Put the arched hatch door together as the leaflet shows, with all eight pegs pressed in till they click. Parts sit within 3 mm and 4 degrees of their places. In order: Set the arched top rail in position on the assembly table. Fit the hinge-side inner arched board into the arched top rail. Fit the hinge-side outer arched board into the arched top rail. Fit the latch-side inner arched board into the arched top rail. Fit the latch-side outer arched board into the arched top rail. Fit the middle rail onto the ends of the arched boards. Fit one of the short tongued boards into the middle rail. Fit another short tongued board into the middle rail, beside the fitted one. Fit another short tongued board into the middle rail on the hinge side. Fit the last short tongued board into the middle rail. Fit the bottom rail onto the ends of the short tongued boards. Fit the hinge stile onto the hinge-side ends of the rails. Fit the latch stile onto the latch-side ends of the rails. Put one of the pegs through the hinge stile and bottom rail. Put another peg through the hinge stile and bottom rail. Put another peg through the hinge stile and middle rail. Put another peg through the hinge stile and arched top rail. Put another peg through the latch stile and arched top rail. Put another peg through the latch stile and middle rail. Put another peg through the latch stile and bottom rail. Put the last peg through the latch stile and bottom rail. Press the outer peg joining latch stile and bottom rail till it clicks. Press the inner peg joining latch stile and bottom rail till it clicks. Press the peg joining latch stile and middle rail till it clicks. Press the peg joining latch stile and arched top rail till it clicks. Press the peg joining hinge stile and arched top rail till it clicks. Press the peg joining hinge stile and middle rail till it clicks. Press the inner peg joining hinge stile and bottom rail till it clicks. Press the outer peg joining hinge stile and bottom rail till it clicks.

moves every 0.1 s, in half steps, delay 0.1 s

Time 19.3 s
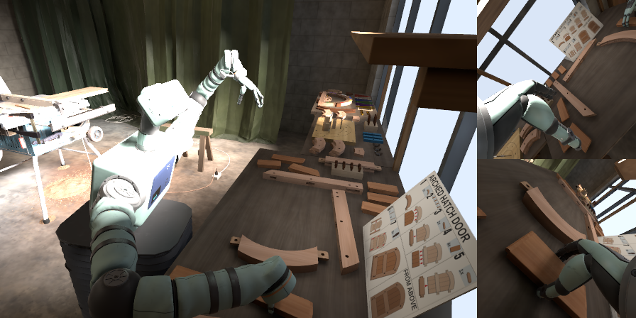C526 R528659369500600500545500589059t513502605i518574606m504573605e449607330 L514576542500600500410500544081t513510603i518411604m503410605e451582586

Rt500498500i500496500m500501500
Rt500499500i500501500m499500500
Rt500511500i500494500m500496500
Rt501524499i499486499m500492499
Rt502532496i499480497m500489498
hold
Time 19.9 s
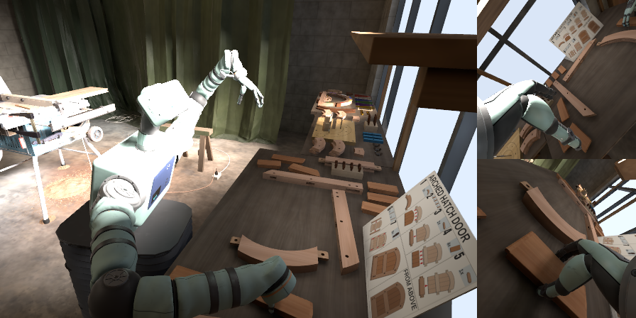C526 R528659369500600500545500589054t513504605i518571606m503571605e449607330 L514576542500600500410500544081t513510603i518411604m503410605e451582586

Rt502530495i500480497m500488498
Rt501530495
hold
hold
R498482499
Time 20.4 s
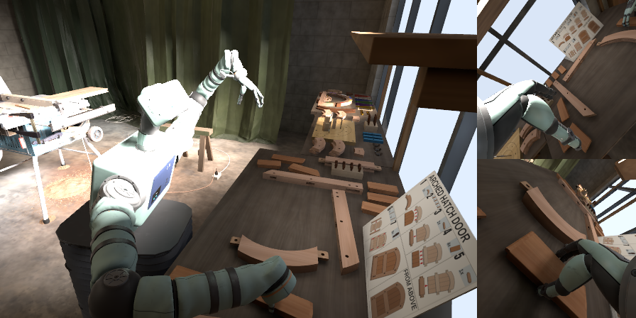C526 R528659369500600500545500589054t513504605i518570606m503571605e449607330 L514576542500600500410500544081t513510603i518411604m503410605e451582586

R497462501
R499440506500502500500
R503422519500510500500
R510412546500526500500
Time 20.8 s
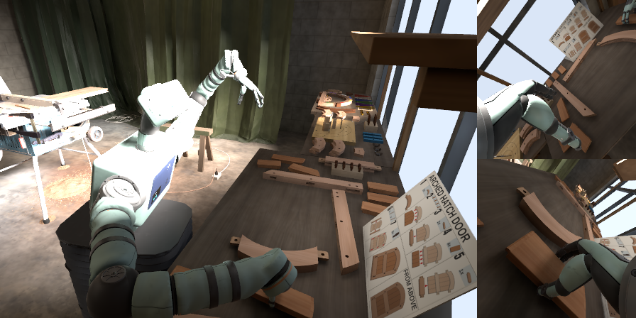C526 R528652369500600500545500589054t513504605i518570606m503571605e449605330 L514576542500600500410500544081t513510603i518411604m503410605e451582586

R520410574500544500500
R525434594498556499500
R527464603500560500500e546466529
R527484608502562501500
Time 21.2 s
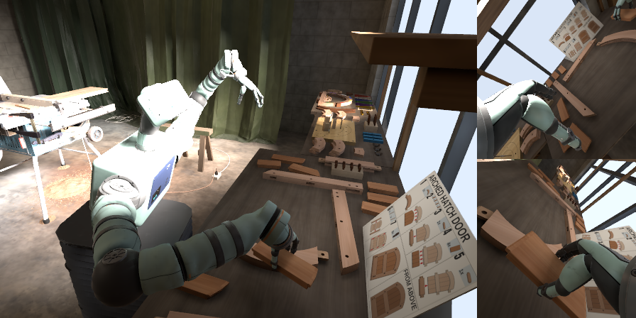C526 R532635384500600499570501572054t513504605i518570606m503571605e453597333 L514576542500600500410500544081t513510603i518411604m503410605e451582586

R527492608500562500500
R528496606501562498500
R528500606502564496500
R526518605501564498500
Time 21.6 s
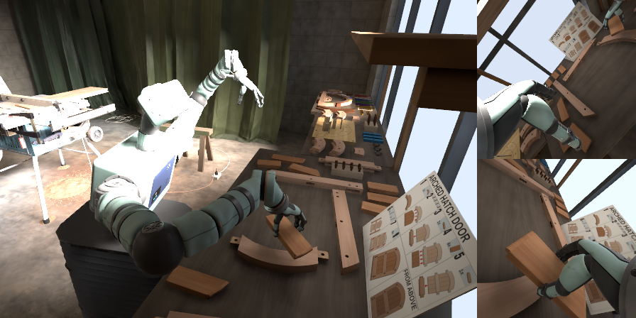C526 R540633410499600500596501526054t513504605i518570606m503571605e473588348 L514576542500600500410500544081t513510603i518411604m503410605e451582586

R525536603498560499500
R522554586498550499500
R515560561501538498500
R506542531501522498500
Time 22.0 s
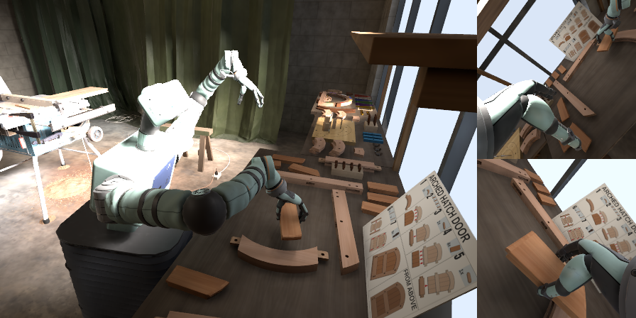C526 R545641429499600499599501489054t513505605i518570606m503571605e485587366 L514576543500600500410500544081t513510603i518411604m503410605e451582586

R499520508
hold
hold
hold
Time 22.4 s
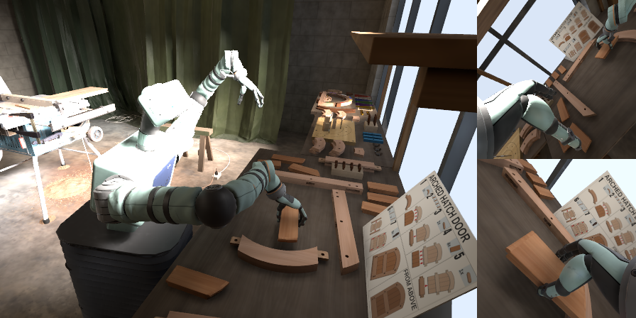C526 R546647433500600500598500479054t513504605i518570606m503571605e489589372 L514576542500600500410500544081t513510603i518411604m503410605e451582586

hold
hold
R498496499
hold
hold
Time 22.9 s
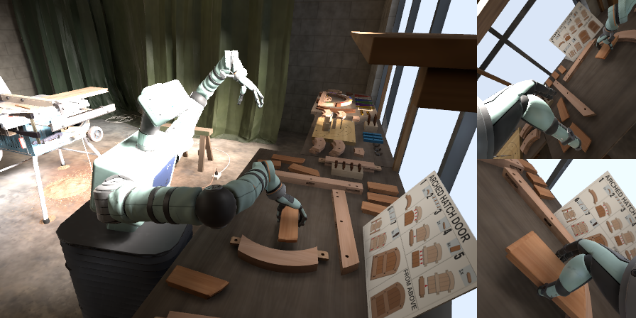C526 R547647433500600500598500479054t513504605i518570606m503571605e489590372 L514576543500600500410500544081t513510603i518411604m503410605e451582586

hold
hold
R497496497
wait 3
R498508495
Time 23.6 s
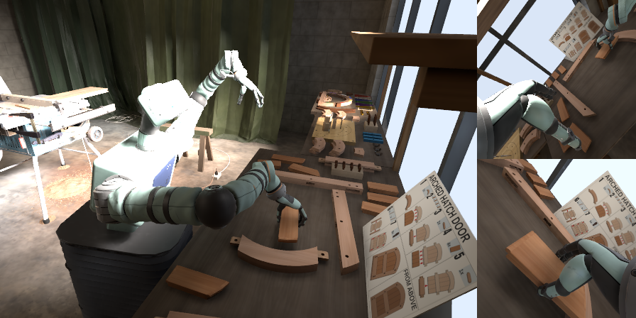C526 R546647433500600500598500479054t513504605i518570606m503571605e489590372 L514576543500600500410500544081t513510603i518411604m503410605e451582586

R501524492500502500500
R501536494
R499542497
R496534498
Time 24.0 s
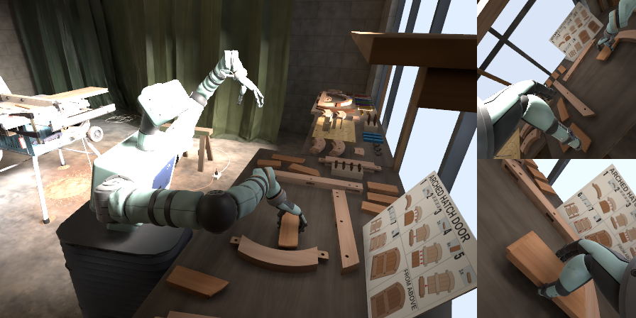C526 R547654432500600500598500478054t513504605i518570606m503571605e489593372 L514576543500600500410500544081t513510603i518411604m503410605e451582586

R496520498
R496506494
R496500489
R494498484
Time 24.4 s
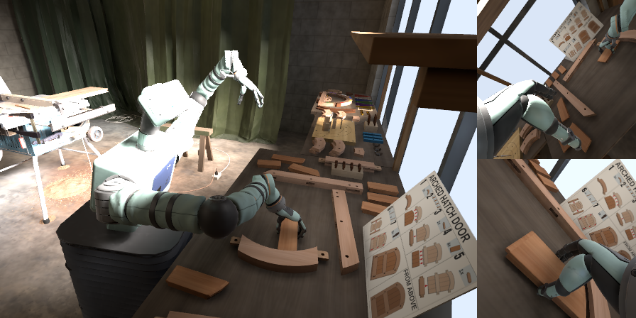C526 R547658431500600500598500478054t513504605i518570606m503571605e490596372 L514576543500600500410500544081t513510603i518411604m503410605e451582586

R494496484
R495496487
Rt502523497i499485498m501491498
R497496497t500508500i500495500m500497500
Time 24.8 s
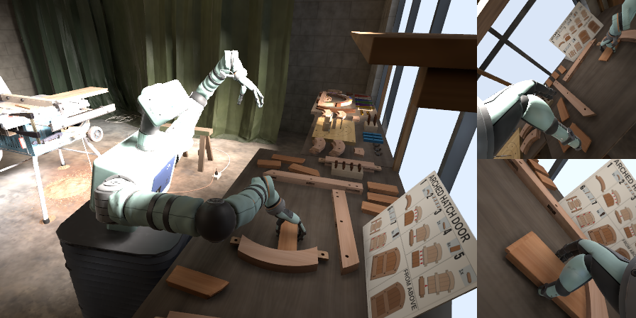C526 R546659429500600500598500478054t513504605i518570606m503571605e489596369 L514576543500600500410500544081t513510603i518411604m503410605e451582586

Rt500499500i500501500m500501500
Rt500499500i500502500m500502500
Rt500499500i500502500m500502500
Rt500499500i500502500m500502500
Rt500495500i500507500m500507500
Rt500494500i500508500m500509500
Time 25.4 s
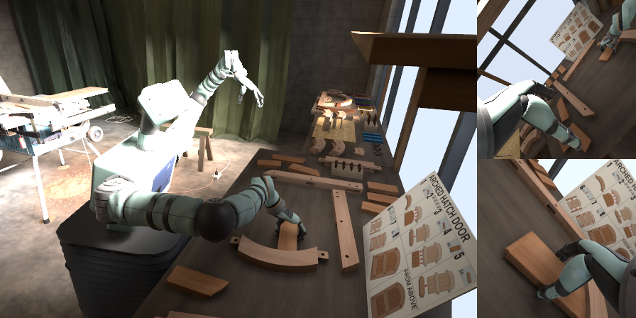C526 R546658429500600500598500478060t513501605i518573606m503573605e489596369 L514576543500600500410500544081t513510603i518411604m503410605e451582586

Rt500496500i500507500m500507500
Rt500499500
Rt500501500
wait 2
R498474499
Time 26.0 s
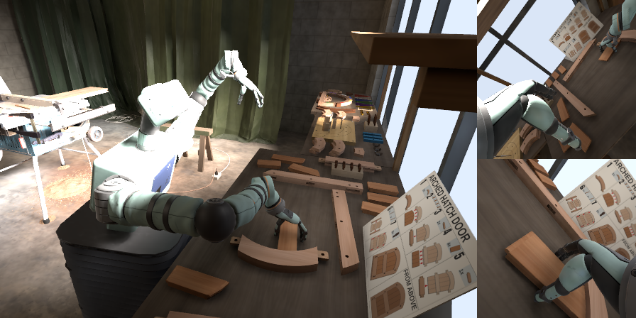C526 R546658429500600500598500478073t513497605i518582606m503582605e489596369 L514576543500600500410500544081t513510603i518411604m503410605e451582586

R498450499t500498500i500501500m500502500
R496438498
R496440498
R497460497
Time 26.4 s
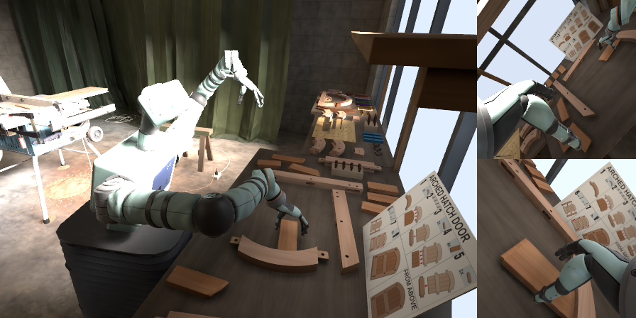C526 R546650429500600500598500478075t513495605i518583606m503583605e488592369 L514576543500600500410500544081t513510603i518411604m503410605e451582586

R499484497
hold
hold
hold
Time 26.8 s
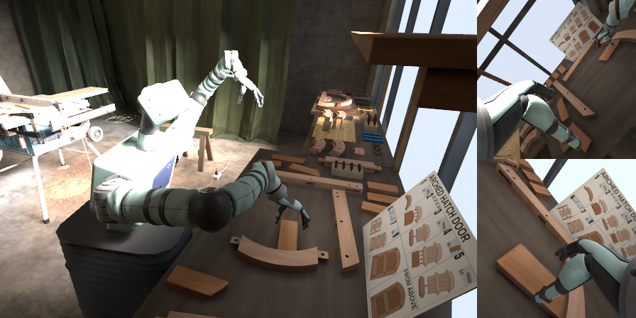C526 R546645428500600500598500478076t513495605i518583606m503584605e487589368 L514576543500600500410500544081t513510603i518411604m503410605e451582586

hold
B500503502
B502512509
B503524518
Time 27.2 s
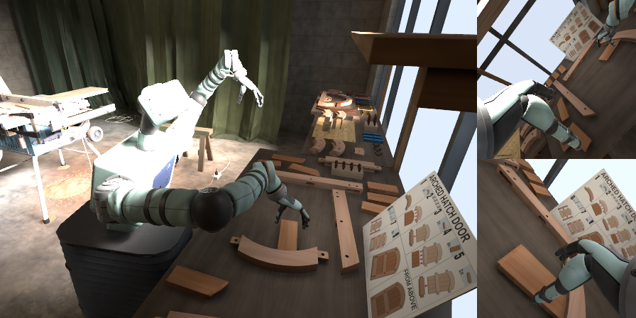C526 R546645430500600500598500479076t513495605i518583606m503584605e487589369 L514575543500600500410500544081t513510603i518411604m503410605e451582586

B504535526
B506546533
B507554540
B506559544
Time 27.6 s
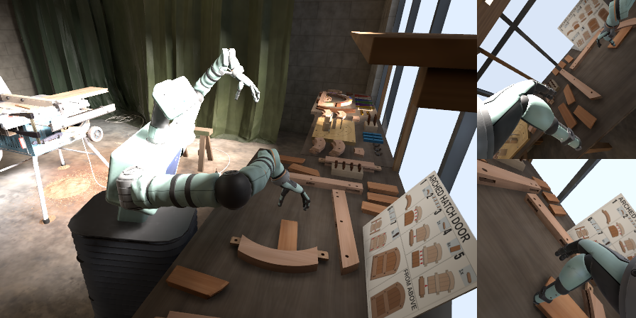C526 R554645459500600500599500488076t513495605i518583606m503584605e498589390 L511575570500600500407500536081t513510603i518411604m503410605e445582604

B506562545
B507562545
B506559544
B506553540
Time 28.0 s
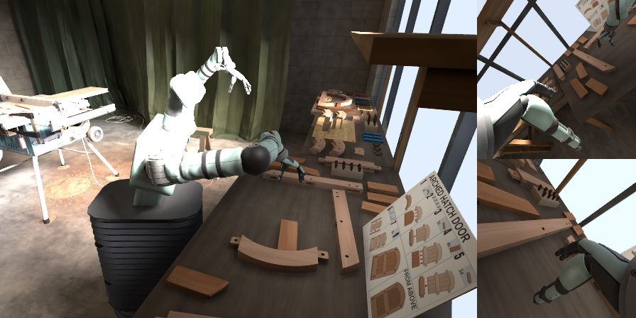C526 R559645508500600499600500501076t513495605i518583606m503584605e513589430 L502576612500600500403500523081t513510603i518411604m503410605e432582635

B505545534
B504536527
B503524518
B502512508
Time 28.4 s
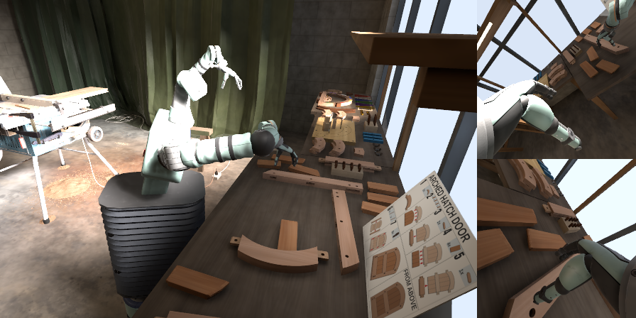C526 R559645541500600499599500511076t513495605i518583606m503584605e521589462 L492576639500600500401500513081t513510603i518411604m503410605e419582657

hold
hold
hold
hold
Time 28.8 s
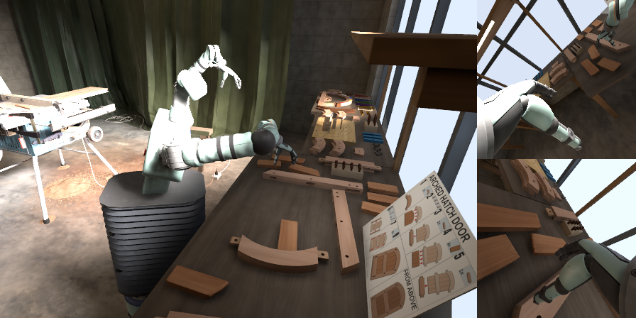C526 R559645542500600500599500512076t513495605i518583606m503584605e522589466 L491575639500600500401500512081t513510603i518411604m503410605e418581660

hold
hold
hold
hold
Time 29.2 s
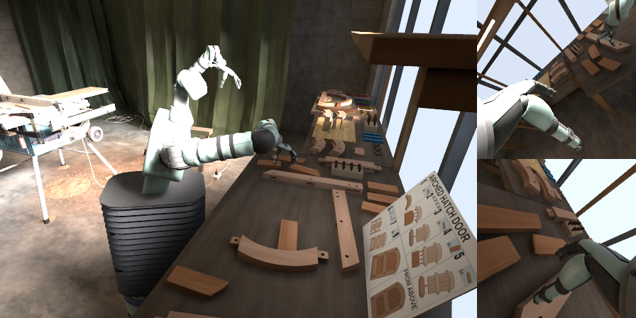C526 R559645543500600499599500512076t513495605i518583606m503584605e522589467 L491576641500600500401500512081t513510603i518411604m503410605e417582660

hold
R508494501500490500500
R522490505500476500500
R540488509500460500500
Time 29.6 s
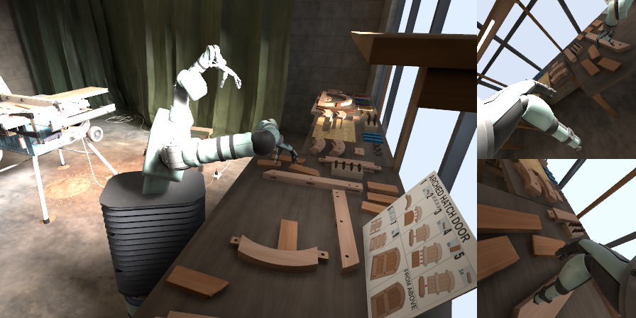C526 R560645544500600499598500517076t513495605i518583606m503584605e522589467 L491576640500600500401500512081t513510603i518411604m503410605e417582660

R553486512502446501500
R560492513503438499500
R562500514501438498500
R560510513501440498500
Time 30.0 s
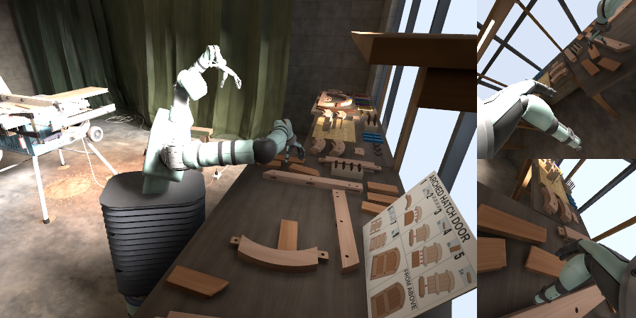C526 R572643547499600499583501555076t513495605i518583606m503584605e524596465 L491576640500600500401500512081t513510603i518411604m503410605e417582660

R553518512503444499500
R538518508503460499500
R521514502501478498500
R506506501501490498500
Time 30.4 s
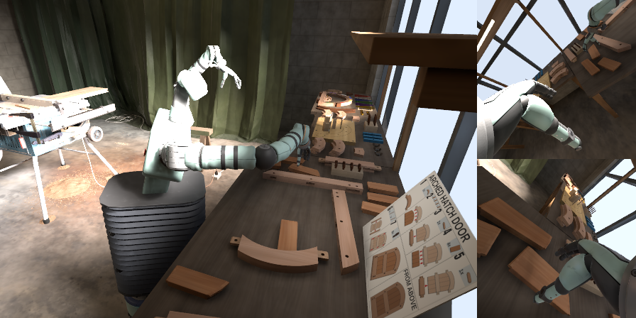C526 R583647549500600500559500581076t513495605i518583606m503584605e525606471 L491576641500600500401500512081t513510603i518411604m503410605e417582660

R501500498
hold
hold
hold
R501510498
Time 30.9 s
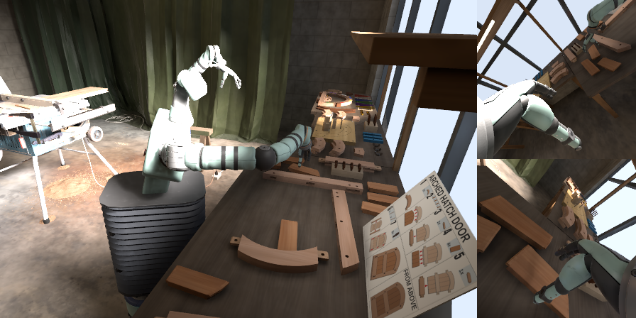C526 R583648550500600500557500582076t513495605i518583606m503584605e525607473 L491576640500600500401500512081t513510603i518411604m503410605e417582660

R503524499t500503500i499498500m500498500
R501540498t500505500i499496500m500495500
R499546497i500496500
R499532497t500504500i500496500m500495500
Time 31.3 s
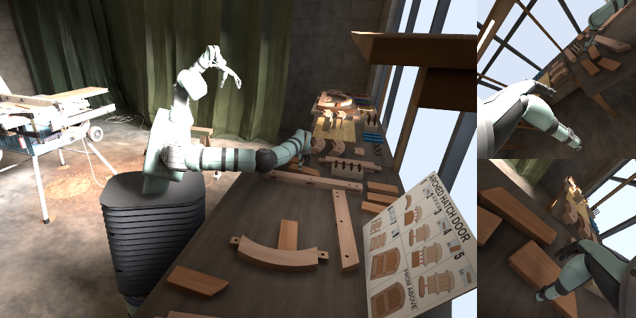C526 R584657550500600500557500582068t513499605i517579606m503580605e525612473 L491576640500600500401500512081t513510603i518411604m503410605e417582660

R496514498t500504500i500497500m500495500
R496502498t500504500i500497500m500495500
Rt500504500i500497500m500495500
Rt500504500i500497500m500495500
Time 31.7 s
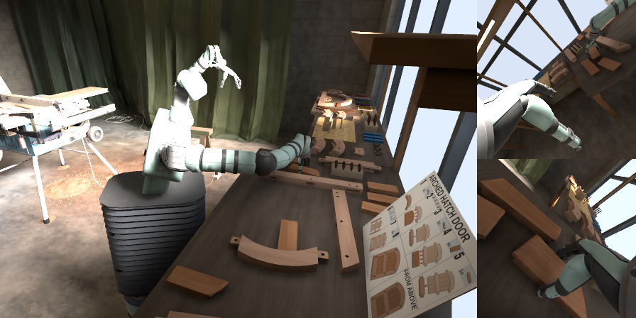C526 R584659550500600500557500582060t513503605i518576606m503575605e525613474 L491576640500600500401500512081t513510603i518411604m503410605e417582660

Rt500504500i500496500m500500499
Rt500499500
Rt500501500i500501500m500499500
Rt500513500i500494500m500495500
Rt501525497i500486499m500491499
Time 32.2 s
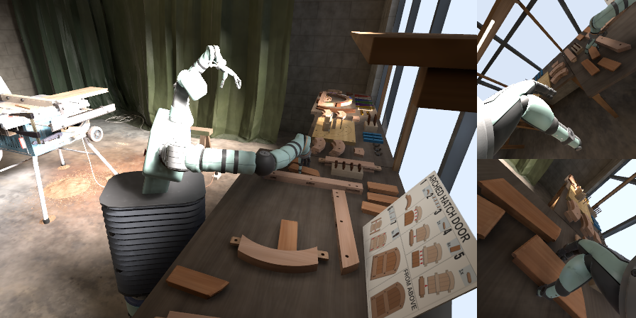C526 R584659550500600500557500582058t513504605i518574606m503574605e525613474 L491576640500600500401500512081t513510603i518411604m503410605e417582660

Rt502532495i500480498m500489499
Rt502530495m500488498
Rt502531494i499479497m500487498
hold
hold
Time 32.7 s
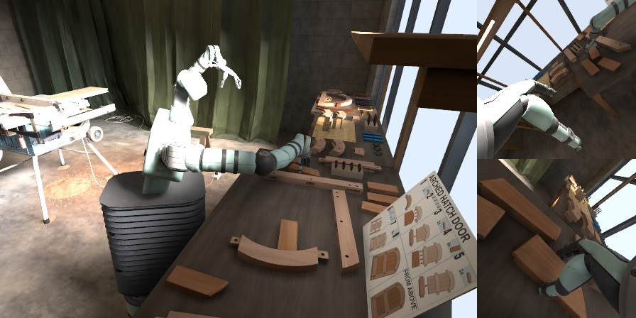C526 R584659550500600500557500582054t513506605i518572605m503573605e525613474 L491576640500600500401500512081t513510603i518411604m503410605e417582660

R497480497
R497462497
R495444491500502500500
R494434478500506500500e501462483
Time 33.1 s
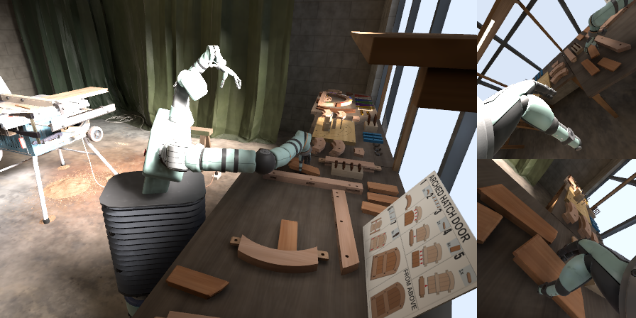C526 R584654550500600500557500582054t513506605i517572605m503572605e525611473 L491576640500600500401500512081t513510603i518411604m503410605e417582660

R488440442500518500500e496458444
R482454405500532500500e487462409
R480470380500540500500e475468393
R479482369500542500500e466474393
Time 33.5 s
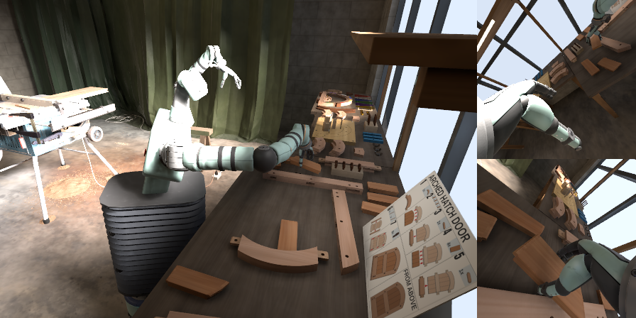C526 R582643535501600500570500571054t513506605i517572605m503572605e523603460 L491576640500600500401500512081t513510603i518411604m503410605e417582660

R479492364499544502500e459480399
R479498364499544502500e453480408
R478498366499544502500e446480413
R478498366499544502500e442480422
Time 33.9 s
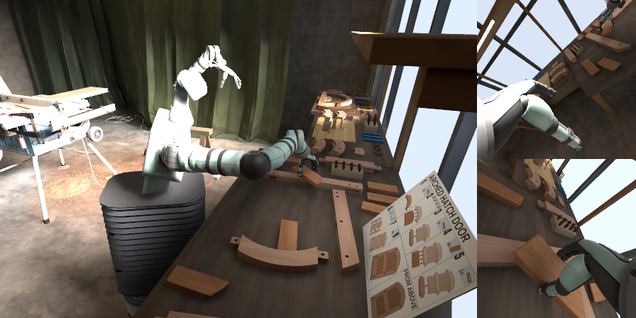C526 R577642506501600500590499544054t513506605i517572605m503572605e514597437 L491576640500600500401500512081t513510603i518411604m503410605e417582660

R478498366499546502500
R477498363500546500500t500531494i500480498m501488498
R477500363500544500500
R478504366499544502500
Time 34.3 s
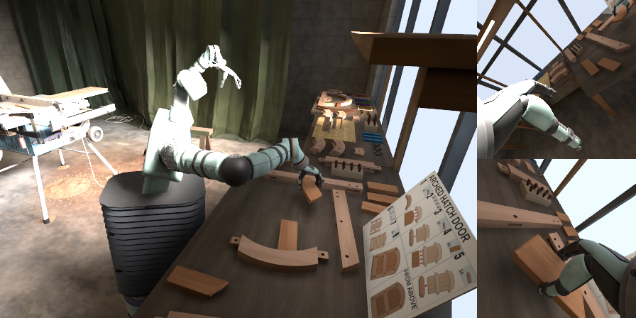C526 R572642477501600501599499512054t513506605i518572605m503572605e499593420 L491576640500600500401500512081t513510603i518411604m503410605e417582660

R481514374499542502500
R483520388497538501500
R487518425497526501500
R491510461500512500500
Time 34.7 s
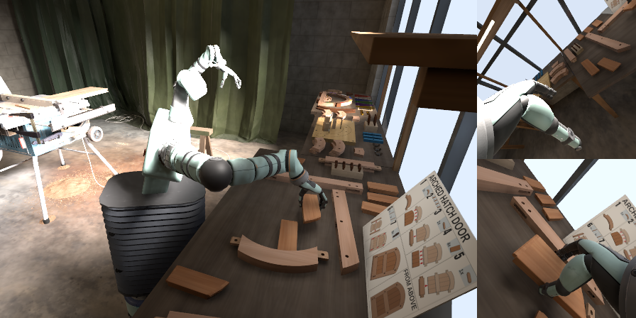C526 R568646451500600500598500482054t512506605i518572606m504573605e486591411 L491576640500600500401500512081t513510603i518411604m503410605e417582660

R496502485500504500500
Rt503531494
hold
hold
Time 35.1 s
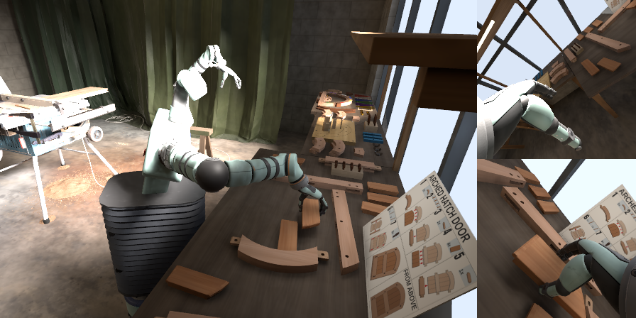C526 R568647448500600501598500479054t512506605i518572606m504573605e484591410 L491576640500600500401500512081t513510603i518411604m503410605e417581660

hold
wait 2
R499496502
hold
R497496501
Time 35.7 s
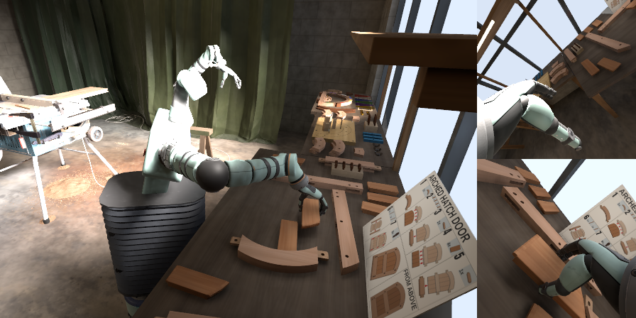C526 R568647449500600500598500479054t513506605i518572606m504573605e484591410 L491576640500600500401500512081t513510603i518411604m503410605e417581660

hold
hold
R494510504498502499500
R491526507
R491540505
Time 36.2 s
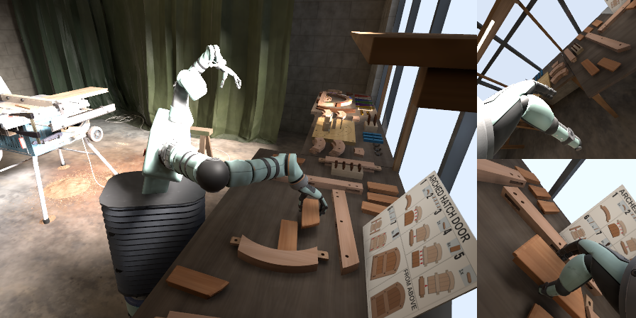C526 R567649449500600500598500478054t513506605i518572606m504573605e485591410 L491576640500600500401500512081t513510603i518411604m503410605e417581660

R493546501
R491536500
R491518500
R494506499
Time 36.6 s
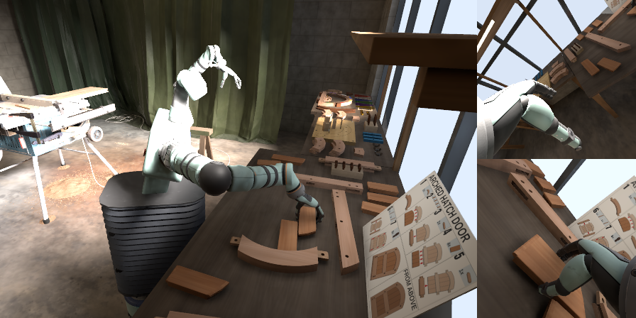C526 R566658450500600500598500478054t513506605i518572606m504573605e486593410 L491576640500600500401500512081t513510603i518411604m503410605e417582660

R496502500t502524497i499485499m500491499
Rt501508500i500495500m500497500
Rt500499500i500501500m500501500
Rt500499500i500501500m500501500
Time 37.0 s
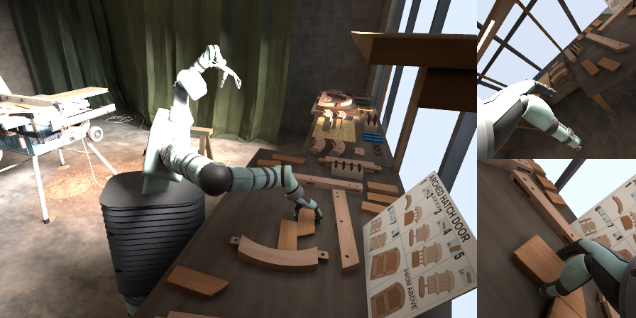C526 R565659450500600500598500479058t513504605i518574606m503574605e486594410 L491576640500600500401500512081t513510603i518411604m503410605e417581660

Rt500498500i500501500m500501500
Rt500498500i500502500m500502500
Rt500494500i500506500m500505500
Rt500493500i500507500m500507500
Rt500495500i500504500m500505500
Rm500502500
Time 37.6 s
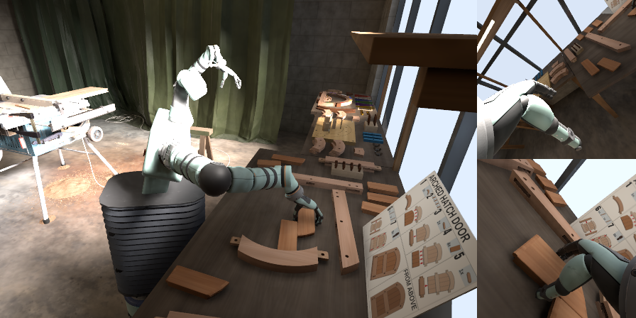C526 R565659450500600500598500479068t513499605i518580606m503579605e486594410 L491576640500600500401500512081t513510603i518411604m503410605e417581660

hold
Rt500501500
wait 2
R503496519
R508496543
R516496574e555510533
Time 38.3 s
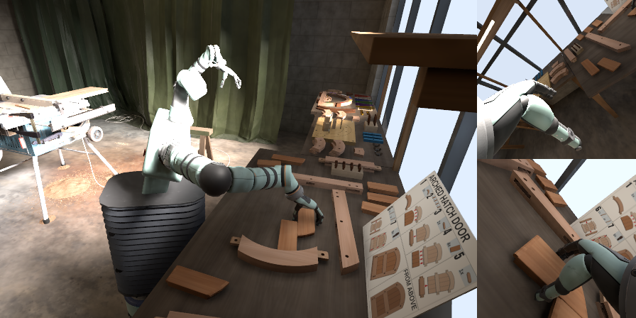C526 R566659451500600500598500478071t513498605i518581606m503581605e487594411 L491576640500600500401500512081t513510603i518411604m503410605e417581660

R519494596
R512492584501500503500
R501492557501500507500
R479486532505500518500
